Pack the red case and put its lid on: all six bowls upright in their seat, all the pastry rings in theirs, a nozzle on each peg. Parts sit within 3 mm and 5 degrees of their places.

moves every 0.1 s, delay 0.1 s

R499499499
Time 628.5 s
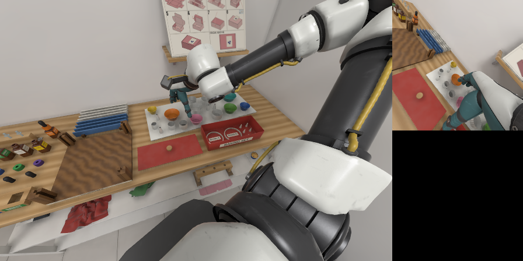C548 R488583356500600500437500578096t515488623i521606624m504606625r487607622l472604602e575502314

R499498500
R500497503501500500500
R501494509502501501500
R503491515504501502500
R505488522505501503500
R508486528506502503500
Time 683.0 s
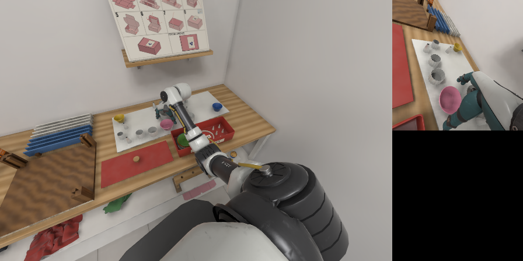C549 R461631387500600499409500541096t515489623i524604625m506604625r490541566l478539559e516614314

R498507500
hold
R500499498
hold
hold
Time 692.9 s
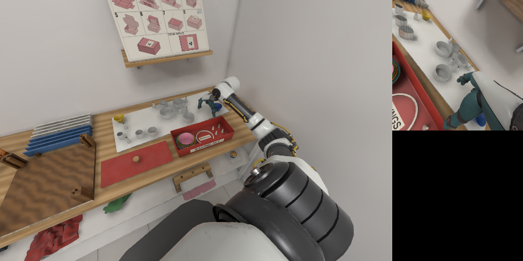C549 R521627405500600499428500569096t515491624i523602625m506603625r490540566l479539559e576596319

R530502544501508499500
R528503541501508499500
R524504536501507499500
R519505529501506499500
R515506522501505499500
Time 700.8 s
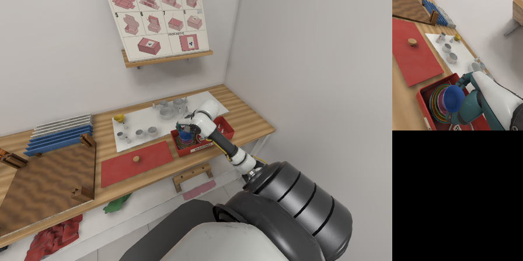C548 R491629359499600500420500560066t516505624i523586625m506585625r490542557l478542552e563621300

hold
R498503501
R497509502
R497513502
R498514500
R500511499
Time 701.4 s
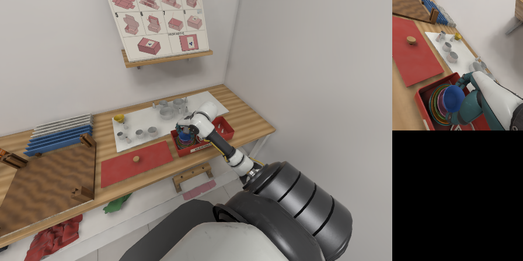C548 R490633360499600500420500560066t516505624i523586625m506585625r490542557l478542552e560623298

R500506499
hold
R499500499
hold
Rt499507500
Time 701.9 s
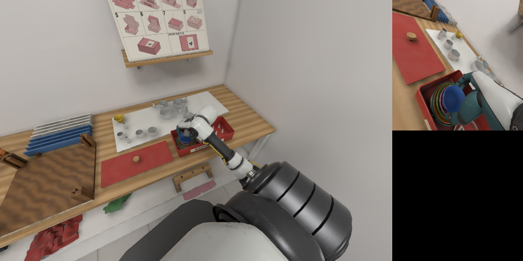C548 R490636360500600500420500560066t516505624i523586625m506585625r490542557l478542552e560624296

hold
Rt500504500i500499500m500498500
Rt501500500i500501500m500499500
Rt501498500i500502500m500502500
Rt500496500i500504500m500504500
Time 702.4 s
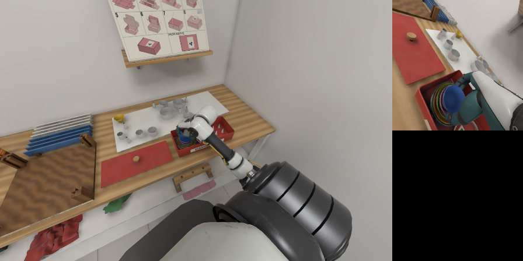C548 R490636360499600500420500560068t516503624i523587625m506586625r490542557l478542552e560624296

Rt500494500i500507500m500509500r500500502l500500502
Rt499497500m500507500l500498504
Rr500498506l500499503
Rl501498504
R499496499r500500503
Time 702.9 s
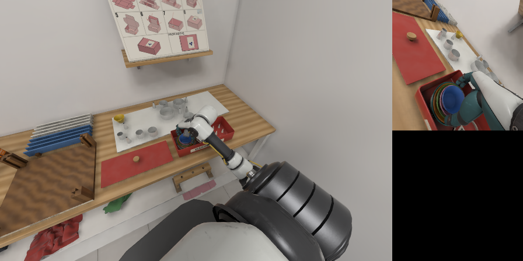C548 R490636360500600500420500560080t515499624i523594626m506594625r490541561l478540555e560624296

R499492499r500500502l501499503
R499488499r500500502
R499484499l500500502
R499483499r500500502
R499483499
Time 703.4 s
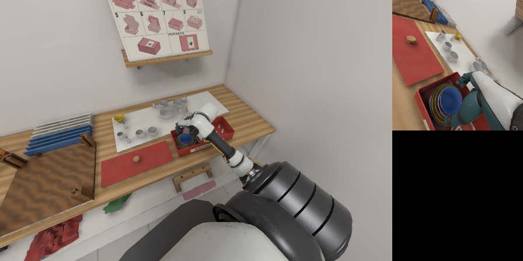C548 R490632360499600500420500560080t515499624i523594626m506594625r490541565l479539559e561623298

R499487499
hold
hold
hold
B500500501
B504503509
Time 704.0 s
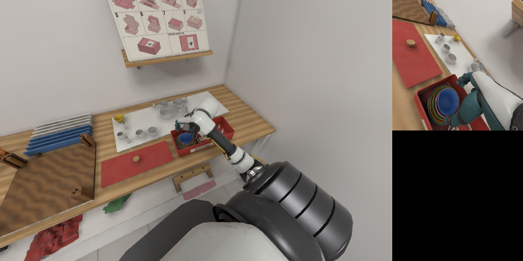C548 R490628360500600500420500560080t515499624i523594626m506594625r490541566l478539560e561621301

B510507524
B516512541
B520516555
B523518563
B525519567
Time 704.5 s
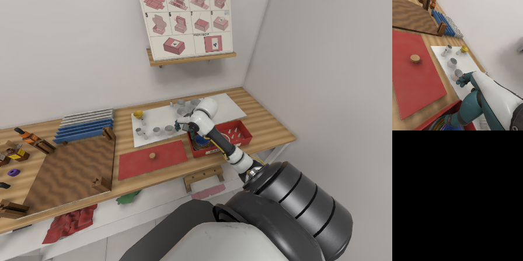C548 R490628360499600500420500560080t515499624i523594626m506594625r490541566l478539560e563621299

B524519565
B521517558
B517513545
B512508531
B505503514
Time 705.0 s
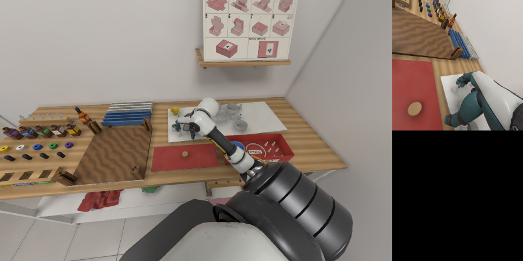C549 R491628360500600500420500560080t515499624i523594626m506594625r490541566l478539560e564621299

hold
hold
hold
hold
hold
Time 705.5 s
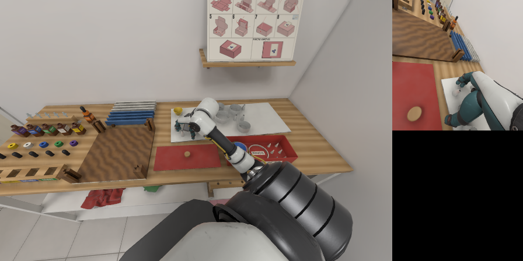C548 R490628360499600500420500560080t515499624i523594626m506594625r490541566l478539560e561621301

hold
hold
hold
R498498505500502500500t500503500i500498500m500498500
R496498511500505500500t500506501r500500499l501500499
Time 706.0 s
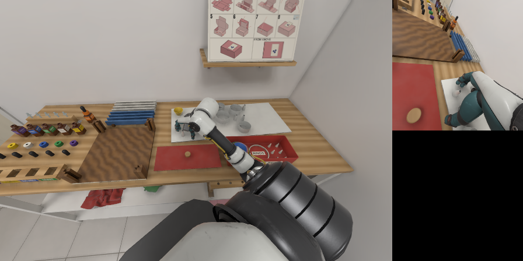C548 R490628360500600500420500560080t515499624i523594626m506594625r490541566l478539560e561621301

R493498519500508500500t500502500m500498500r500499500l501500500
R491499526500510500500
R489499535500512500500
R488499542501512500500
R487498546501511499500
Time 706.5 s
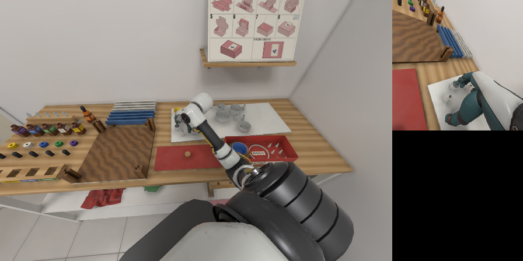C548 R486628373499600499431500572075t515502624i523592625m506592625r490540566l479539560e548623304

R487498546501509499500
R489499538
R492501529501503500500
R492502531
R490502539501500500500
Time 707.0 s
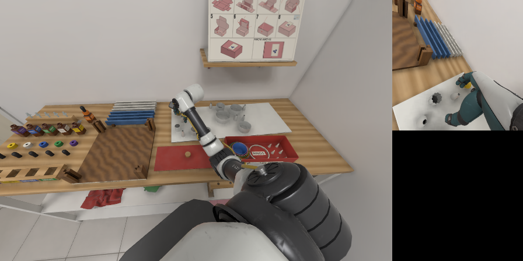C549 R481629393500600499439500580075t515502624i523592625m506592625r490540566l479539560e531618312

R489502544501497500500
R488503542501495500500
R490504536501495500500
R492504529501495500500
R494504521501495500500
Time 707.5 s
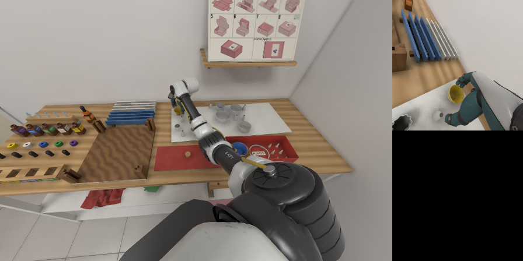C549 R476632413500600499435501576075t515502624i523592625m506592625r490540566l479539560e520606323

R495504516501495500500
R497506511501496500500
R498507508
R499505503501499500500
hold
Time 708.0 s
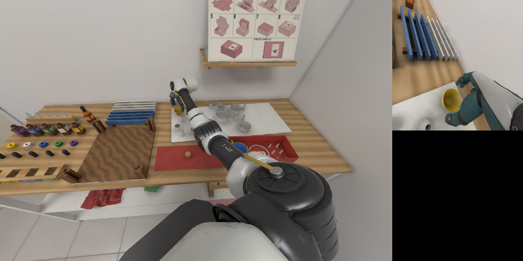C549 R474635421500600500430500571075t515502624i523592625m506592625r490540566l479539560e515596329

hold
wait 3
R501498498
hold
hold
hold
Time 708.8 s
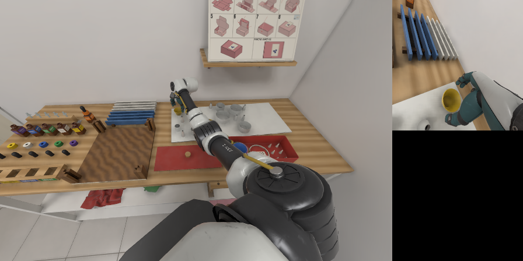C549 R474636421500600500430500571075t515502624i523592625m506592625r490540566l479539560e515596329

R502501498
R503504498499500501500
R502507498
R500509498500500500500
R499507498
R500504498
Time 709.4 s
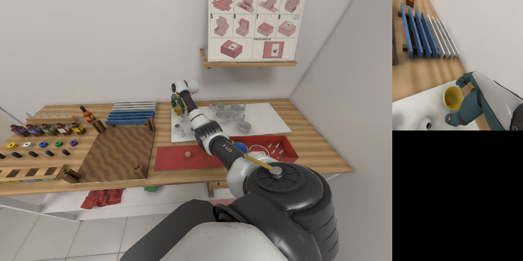C549 R475639421500600499430500571075t515502624i523592625m506592625r490540566l479539560e515597329

hold
hold
hold
Rt500506500i500496500m500495500
hold
Ri500496500m500495500
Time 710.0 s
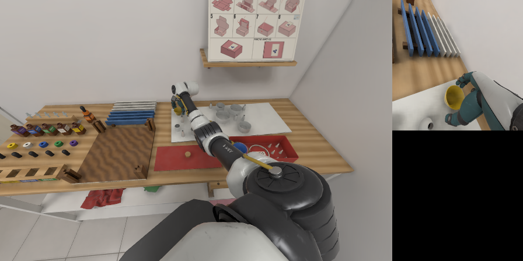C549 R475641421500600500430500571074t515503624i523591625m506591625r490540566l479539560e515597328

Rt500505500i500496500m500495500
Rt500505500i500496500m500495500
Rt500505500i500495500m500495500
Rt500505500i500495500m500495500
Rt500499500i500495500m500500499
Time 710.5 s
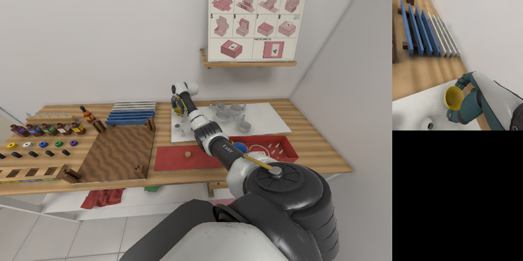C549 R475641421500600500430500571058t515510624i523584625m506583626r490540566l479539560e515597328

Rt500503500i500499500m500499500
Rt500508500i500499500m500497500r500501498l500500498
R500497498t500509500m500496500r500500497l500500497
R500492498i500497500r500500497
R500487498i500496500m500495499r500500497l501500497
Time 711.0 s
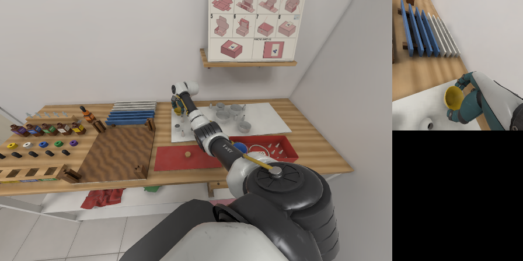C549 R475640421500600500430500571057t515511625i524584626m506583626r490540564l479539558e515597328

R500480497r500500497
R500476495r500500497l501501498
R500474493t500508499m500496499r500500497l500500498
R500477491
R501481488r500501498l500501498
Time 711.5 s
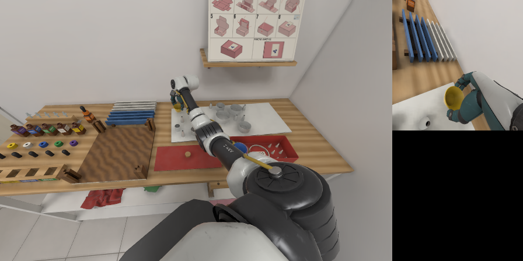C549 R475631419500600500430500571056t515511624i524583626m506582625r490540560l479540554e516597328

R501486487
R501491486
R501494487r499501499l500501499
R501497490
hold
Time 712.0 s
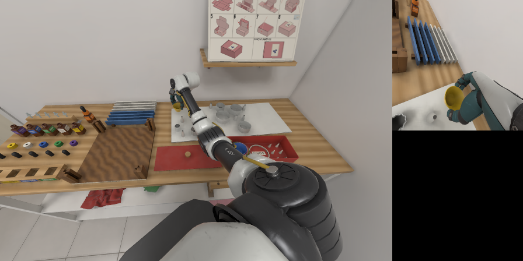C549 R476626413500600500430500571056t515511624i524583626m506582625r490541558l479541552e519602326

hold
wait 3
R499497499
hold
R499498499
hold
